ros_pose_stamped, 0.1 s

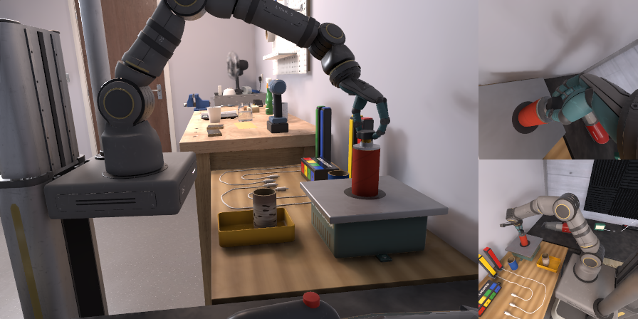R 581 -56 238, 0 1 -100, 59 -81 -1, 27, tips 11 21 104, 19 58 105, 4 62 105. Base. Camera 334 -767 365, -4 97 -24, 100 2 -5
pose: {position: {x: 0.5814, y: -0.0560, z: 0.2384}, orientation: {x: -0.951, y: -0.308, z: -0.001, w: 0.005}}
gripper: {position: 0.0270}
thumb: {thumb_x: 0.0113, thumb_y: 0.0206, thumb_z: 0.1042}
index: {index_x: 0.0187, index_y: 0.0579, index_z: 0.1047}
middle: {middle_x: 0.0036, middle_y: 0.0625, middle_z: 0.1053}
base: {forward: 0.0000, left: 0.0000, turn_left: 0.000}

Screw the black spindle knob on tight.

pose: {position: {x: 0.5809, y: -0.0590, z: 0.2387}, orientation: {x: -0.987, y: -0.160, z: 0.001, w: 0.000}}
gripper: {position: 0.0121}
thumb: {thumb_x: 0.0166, thumb_y: 0.0554, thumb_z: 0.0883}
index: {index_x: 0.0165, index_y: 0.0373, index_z: 0.0966}
middle: {middle_x: 0.0042, middle_y: 0.0476, middle_z: 0.1010}
base: {forward: 0.0000, left: -0.0002, turn_left: 0.000}
